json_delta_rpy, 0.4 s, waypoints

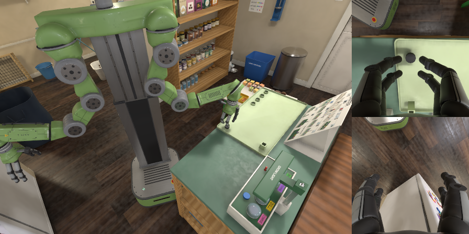R 188 -584 144, 0 0 -100, 100 -10 0, 126, tips 18 -74 147, 18 74 147, -18 74 147, -18 -74 147. L 124 541 70, 1 0 -100, -49 87 -1, 35, tips 19 26 147, 18 -26 146, -18 -26 147, -18 25 147. Base. Camera 801 99 853, -72 11 -69, 22 97 -8

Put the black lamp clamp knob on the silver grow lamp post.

{"right": {"position": {"x": 0.2, "y": 0.0, "z": 0.0}, "rotation": {"roll": -0.1, "pitch": 0.1, "yaw": 0.0}, "middle": {"middle_x": 0.0, "middle_y": -0.1, "middle_z": 0.0}, "ring": {"ring_x": 0.0, "ring_y": 0.1, "ring_z": 0.0}}, "left": {"position": {"x": -2.1, "y": 0.7, "z": -17.0}, "rotation": {"roll": 0.4, "pitch": 0.5, "yaw": 0.0}, "thumb": {"thumb_x": -0.5, "thumb_y": 0.0, "thumb_z": 0.1}, "index": {"index_x": 0.0, "index_y": 0.1, "index_z": 0.1}, "middle": {"middle_x": 0.0, "middle_y": 0.9, "middle_z": -0.7}, "ring": {"ring_x": 0.0, "ring_y": -0.4, "ring_z": 0.2}}, "base": {"forward": 0.0, "left": 0.1, "turn_left": 0.0}}
